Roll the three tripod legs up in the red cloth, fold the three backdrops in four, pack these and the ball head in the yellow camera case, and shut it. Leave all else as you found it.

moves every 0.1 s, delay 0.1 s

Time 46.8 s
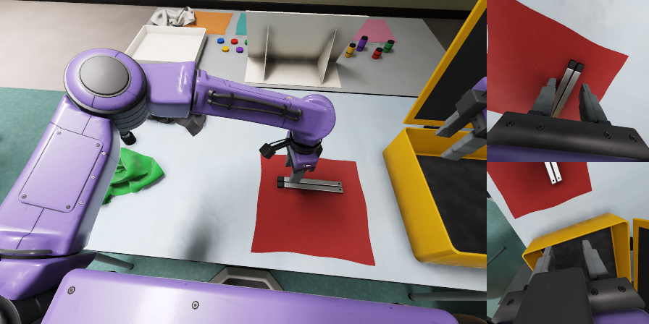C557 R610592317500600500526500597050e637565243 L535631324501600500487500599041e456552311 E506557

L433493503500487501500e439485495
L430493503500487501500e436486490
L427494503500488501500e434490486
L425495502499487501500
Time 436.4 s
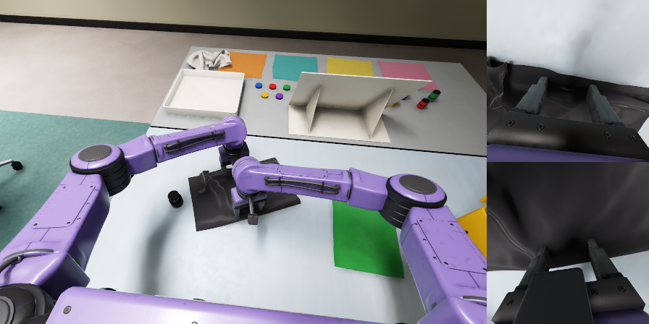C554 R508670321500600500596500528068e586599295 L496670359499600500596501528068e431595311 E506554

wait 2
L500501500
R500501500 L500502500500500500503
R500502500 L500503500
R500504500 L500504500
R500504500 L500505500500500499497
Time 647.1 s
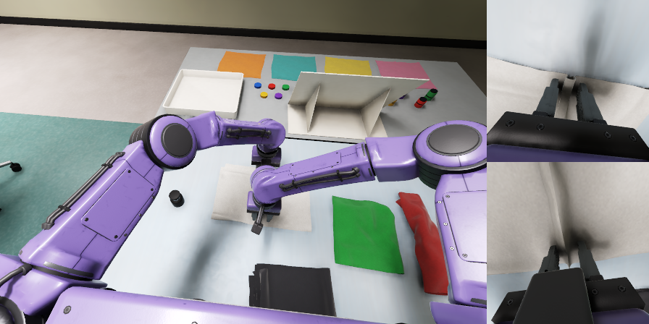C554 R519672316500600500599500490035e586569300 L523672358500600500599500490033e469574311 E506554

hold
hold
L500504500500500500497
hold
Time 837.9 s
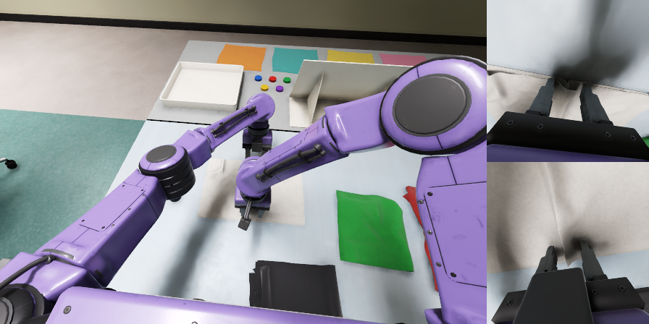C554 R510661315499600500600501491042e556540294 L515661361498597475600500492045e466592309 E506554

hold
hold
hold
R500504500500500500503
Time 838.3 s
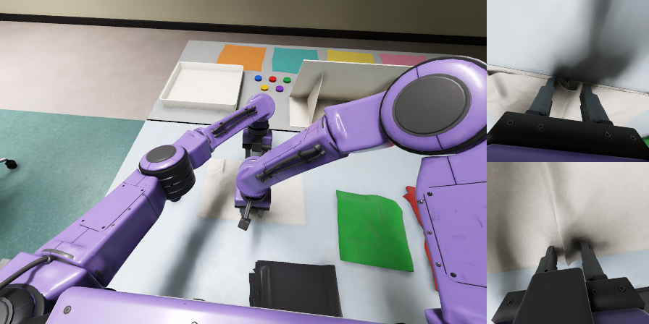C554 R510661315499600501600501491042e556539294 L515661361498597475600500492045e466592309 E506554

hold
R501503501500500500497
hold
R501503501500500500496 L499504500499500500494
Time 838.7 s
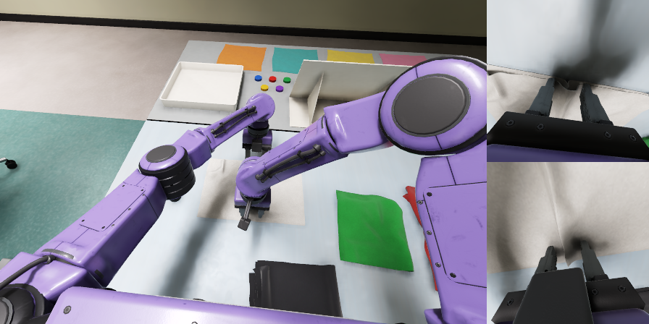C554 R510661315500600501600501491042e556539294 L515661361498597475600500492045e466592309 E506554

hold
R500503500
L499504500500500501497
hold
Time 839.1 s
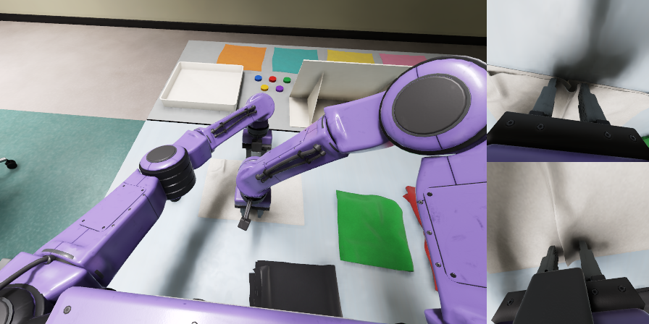C554 R510661315499600501600501491038e556539294 L515661361498597474600500492039e467592309 E506554

hold
L499503500
hold
L499504500
R500504500 L499504500500500500503
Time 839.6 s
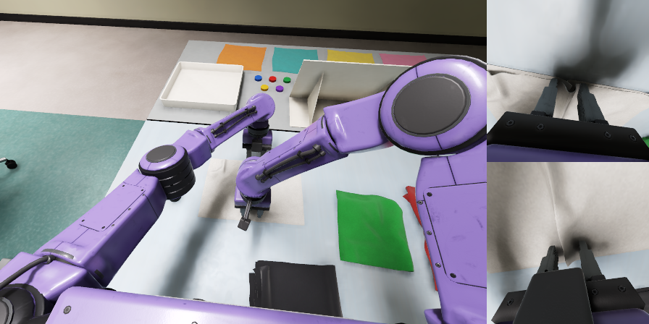C554 R510661315500600501600501491038e556539294 L515661361498597475600500492036e466592309 E506554

hold
R500503500
L499504500499500501497
hold
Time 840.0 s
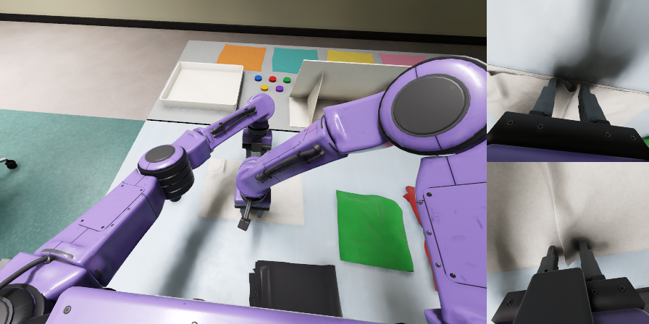C554 R510661315500600501600500491038e556539294 L515661361498597475600500492039e466593309 E506554

hold
hold
L499504500500500500500
hold
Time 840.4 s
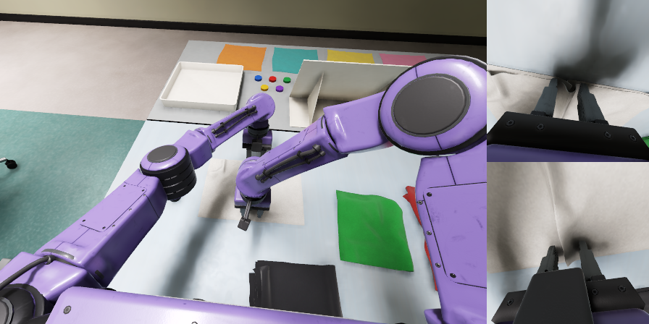C554 R510661315500600501600500491038e556539294 L515661361498597474600500492036e467592309 E506554

hold
L499504500500500500503
hold
L499504500500500501497
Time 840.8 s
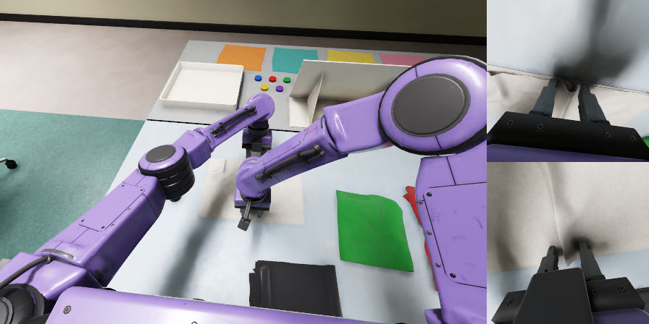C554 R510661315500600501600501491038e556539294 L515661361498597475600500492039e466592309 E506554

R500504500
hold
R500503500 L499504500499500500500
hold
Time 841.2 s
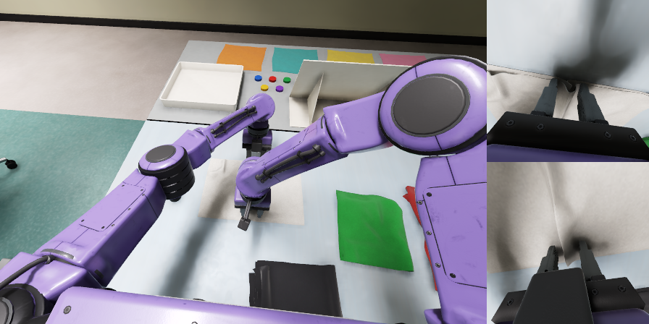C554 R510661315500600501600501491039e555539294 L515661361498597475600500492036e466592309 E506554

R500503500499500500500
L499504500500500501503
hold
L499504500500500501497
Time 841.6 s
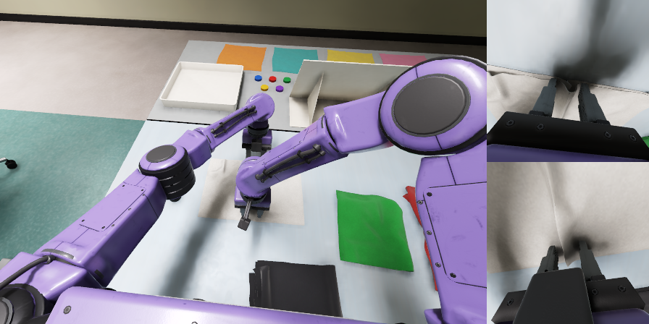C554 R510661315500600501600500491038e556539294 L515661361498597475600500492039e466592309 E506554

hold
R500504500
hold
R500503500
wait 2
L499504500499499500503
hold
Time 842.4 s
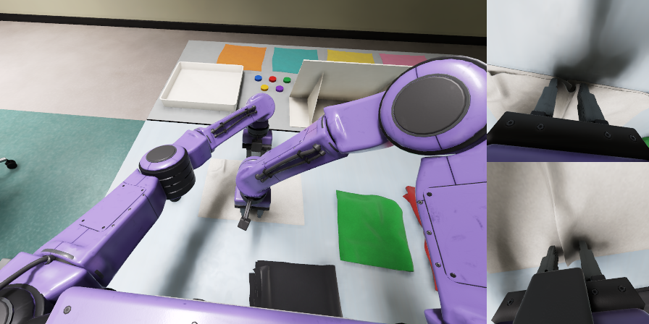C554 R510661315500600501600500491038e556539294 L515661361498597475600500492036e466592309 E506554

hold
L500504500500500501497
hold
hold
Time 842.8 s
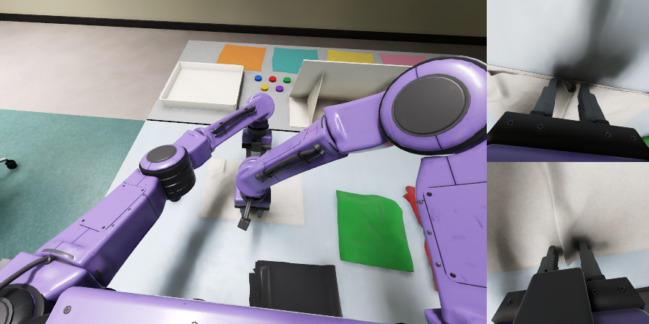C554 R510661315500600501600500491038e556539294 L515661361498597474600500492036e467592309 E506554

hold
R500504500
hold
R500503500 L499504500500500500503
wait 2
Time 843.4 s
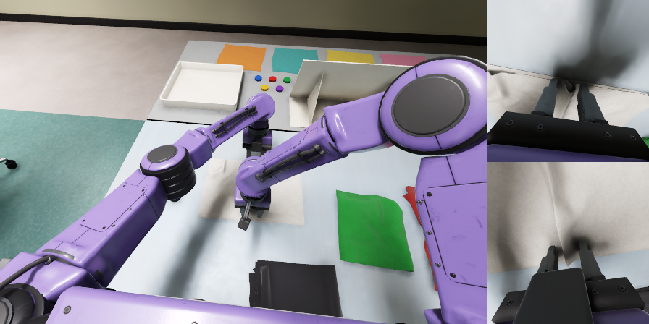C554 R510661315500600501600500491038e556539294 L515661361498597475600500492036e467592309 E506554

L499504500499500500497
hold
R500504500500500500493 L499504500500500501495
L499504500500500501500
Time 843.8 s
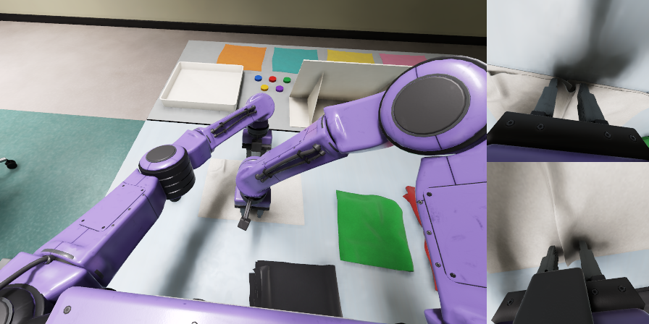C554 R510661315500600501600500491038e556539294 L515661361498597474600500492036e466592309 E506554

R501503500 L499504500500500501497
hold
R501503500499500500494 L499504500499500500496
hold
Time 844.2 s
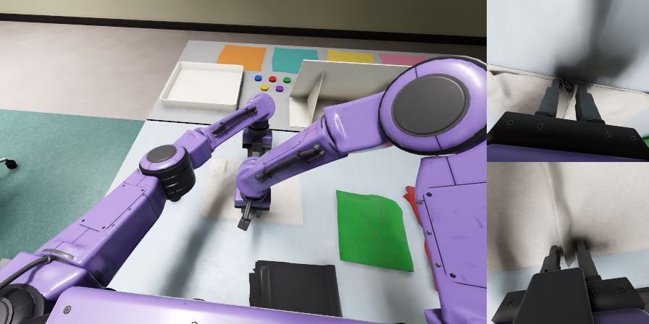C554 R510661315500600501600501491032e556539294 L515661361498597475600500492030e467592309 E506554

hold
R500504500
hold
hold
R501503500500500500493 L499504500500500501493
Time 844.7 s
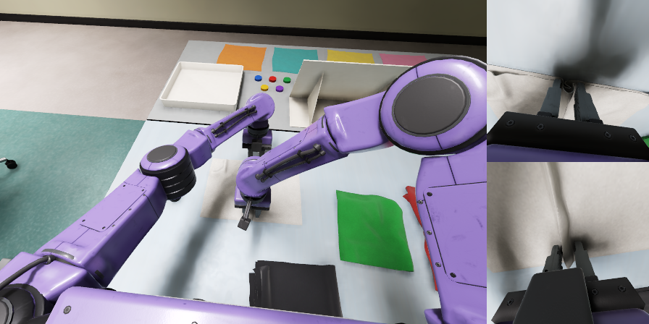C554 R510661315499600500600501491026e556539294 L515661361498597474600500492026e467592309 E506554

hold
hold
hold
R501504500500500499494 L499504500500500500494
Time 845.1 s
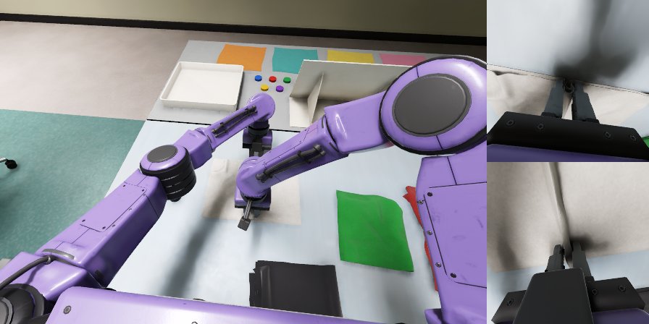C554 R510661315499600501600501491019e556539294 L515661361498597475600500492019e467592309 E506554

hold
hold
R501503500499500500500
hold
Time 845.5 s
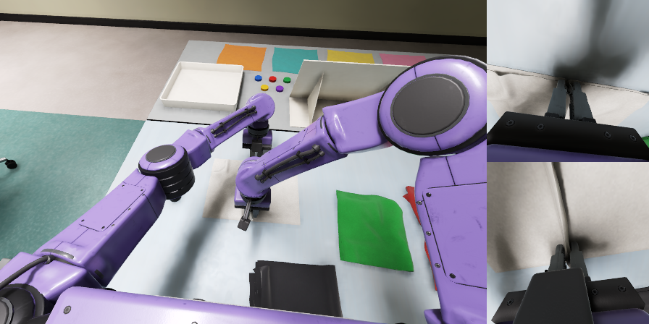C554 R510661315500600501600500491013e555539293 L515661361498597475600500492013e466592309 E506554

hold
hold
R500504500
hold
hold
R501503500
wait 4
R501504501
hold
hold
R501503500
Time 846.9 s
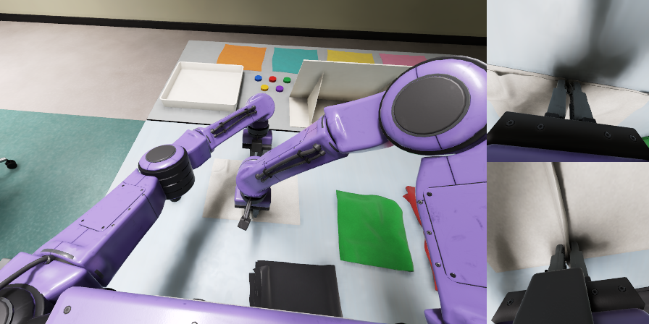C554 R510661315499600500600501491013e556539294 L515661361498597475600500492013e466592309 E506554

hold
hold
hold
hold
hold
R500504500
hold
hold
R501503500
hold
hold
hold
hold
hold
R501504501
hold
hold
R501503500
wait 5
R500504500
hold
hold
R501503500
hold
hold
hold
hold
R501504501500500500495 L499504500500500501495
hold
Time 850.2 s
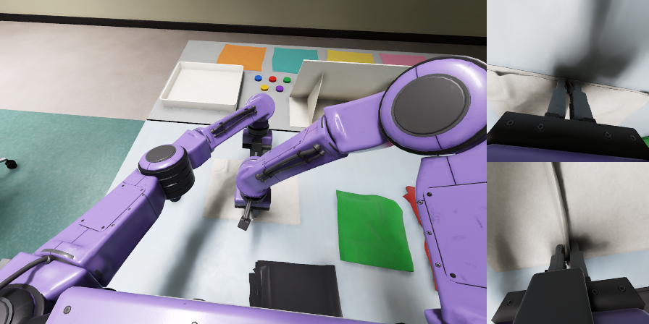C554 R510661315499600501600501491013e556539294 L515661361498597475600500492013e466592309 E506554

hold
R500503500
R500503500500500499495 L499504500499500500495
hold
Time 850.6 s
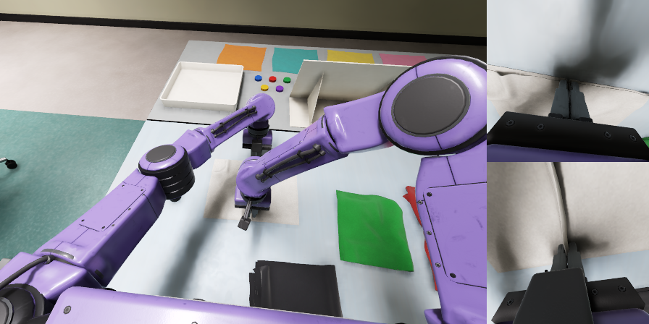C554 R510661315499600501600501491006e556539294 L515661361498597475600500492004e466592309 E506554

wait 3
R501504500
hold
hold
R501502500 L500502500
R501500500 L500500500
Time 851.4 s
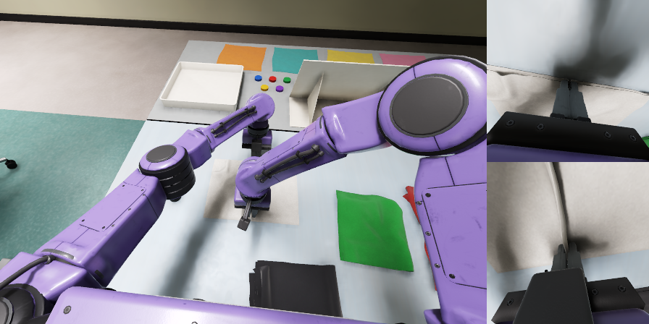C554 R510661315500600501600500491006e555539293 L515661361498597474600500492004e466592309 E506554

R501495500 L500495500
R501489500499499500500 L500489500500499500500
R503480500500497500500 L500480500500497500500
R505473500500494500500 L499473500500494500500
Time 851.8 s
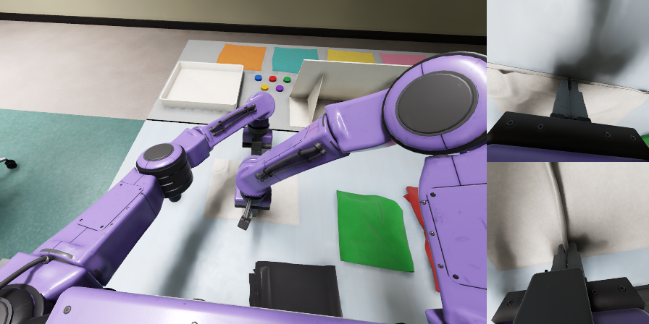C554 R510659315500600500600500491006e556538292 L515659360498597474600500492004e465592309 E506554

R509467501500492500500 L498467501500492500500
R513464502499490500500e531483491 L497464502500490500500
R515466503499489500500e534486491 L497465502500489500500
R517469504500487500500 L497469501499487500500
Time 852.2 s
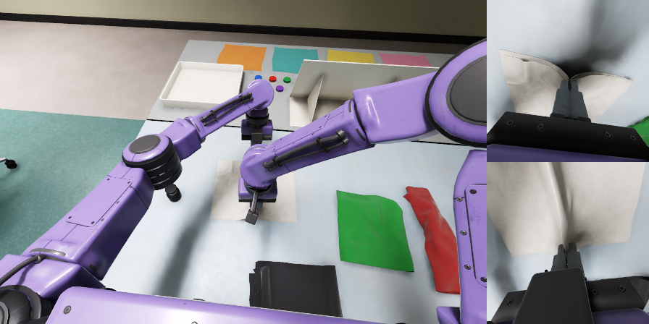C554 R513649315500600501600500500006e562532290 L514648361500597475600500501004e460588312 E506554

R519474505500485500500 L497473500499485500500
R520477506500483500500 L497477500499483500500
R522480507499482500500 L497479500500482500500e484493504
R524481508500481500500 L498481500500481500500e484494503
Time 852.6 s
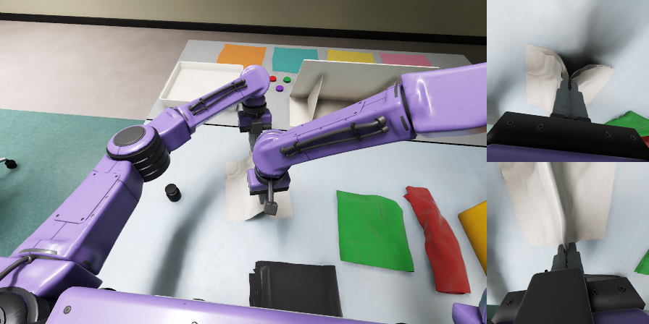C554 R519640317499600501599501517006e573529287 L513639361505597475598500518004e454584313 E506554

R526482510500481500500 L498482500500481500500e485495503
R527483511500481500500 L497483500500481500500
R528484512500481499500 L498483499500481500500
R528485513500481499500e532507492 L498484499500481500500
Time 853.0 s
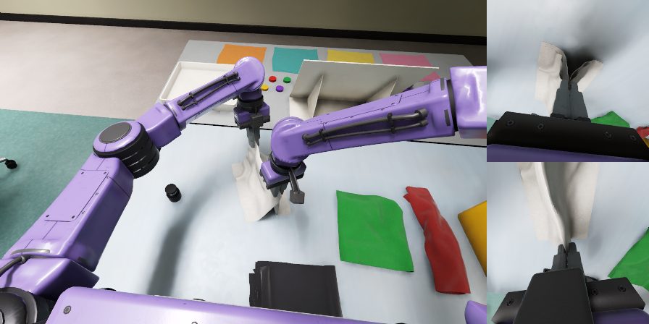C554 R528634320499600500593501537006e584529284 L512634361510597477592500538004e449582314 E506554

R528486513500482499500 L499486499499481500500
R527487514500482500500 L499487499499481500500
R527488514500482500500 L499487500499481500500
R526489514500481500500 L500488499500481500500
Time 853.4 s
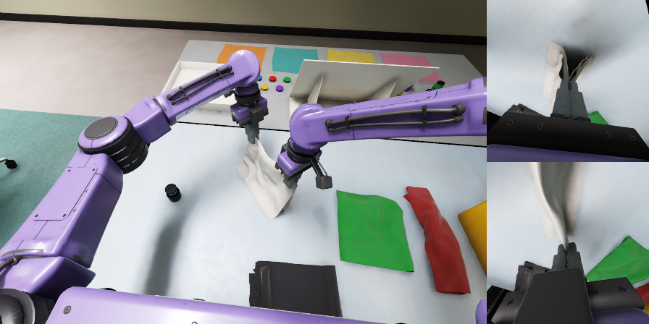C554 R537629324499600500583501556006e594531281 L512629361514597479582500557004e444579315 E506554

R524489514500481500500 L500489499500482500500
R523490515500481500500 L501489499500481500500e489495500
R523490515500481500500 L502489498500481500500e490497500
R522491516500481499500 L503490497500481500500
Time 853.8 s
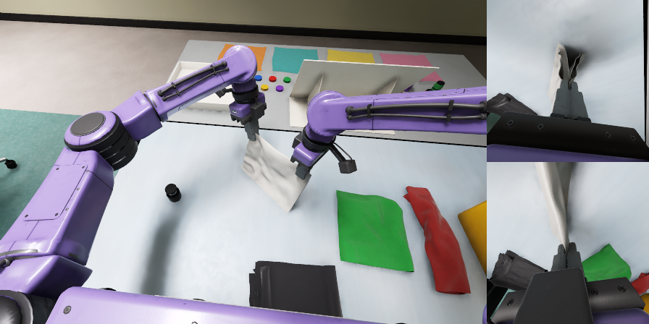C554 R545626329498600500569501572006e602534279 L512625361518597483568500573004e440577315 E506554

R522490517500481500500 L505490496500482500500
R521491517500482500500 L505490495500481500500
R521491518500482500500 L507491494500481500500
R521492519500482500500e511512500 L508491493500481500500
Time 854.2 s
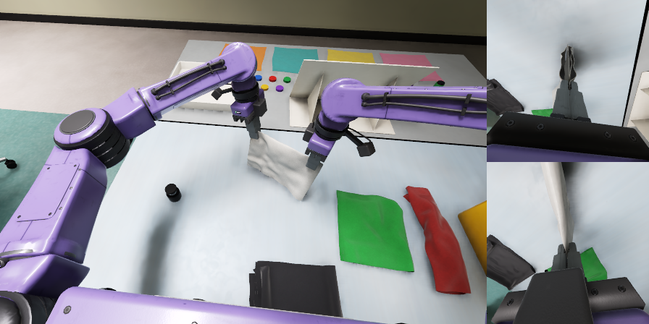C554 R552623334498600500552501585006e606537278 L514622359522597487551500586004e437575315 E506554

R521492520500481500500e509512501 L508492493499482500500
R521493521500481500500e508513502 L509492493500482499500
R520493521501481500500 L510493492500481499500
R520494521501482500500 L511494491500481500500
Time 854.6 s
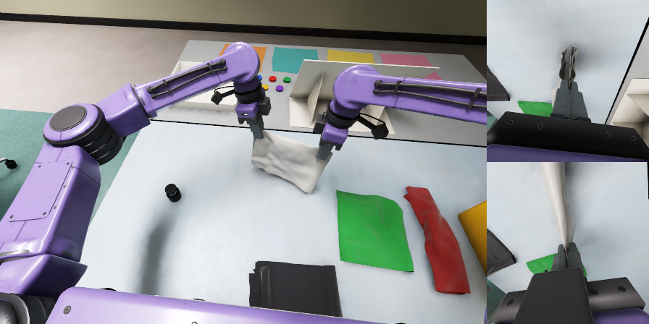C554 R559620341498600499533501594006e609541278 L516619357524597492533500595004e434572314 E506554

R518495520501483500500 L510494491500483500500
R516496518500485500500 L509496492500485500500e500495500
R512497514500488500500 L507497494500488500500e500497500
R507498510500492500500 L505498496500492500500
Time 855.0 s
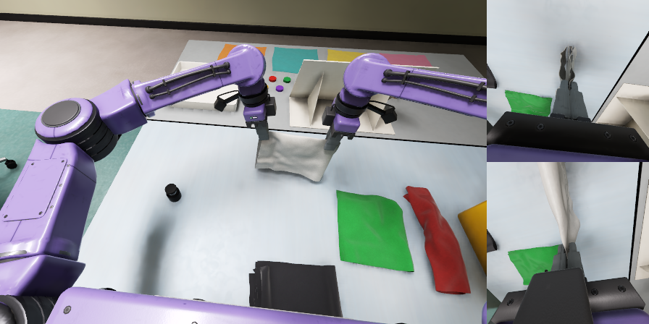C554 R565619348498600499515501599006e610544279 L520618355525597497514500599004e433569314 E506554

R504499506500495499500 L503498498500495500500
hold
hold
hold
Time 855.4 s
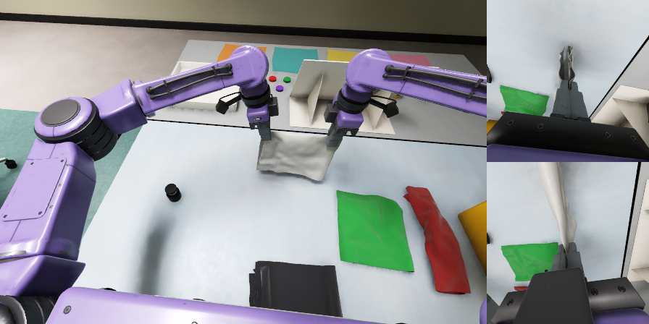C554 R566618349499600499509501600006e610545280 L521617354525597498508500600004e434569314 E506554

hold
hold
hold
hold
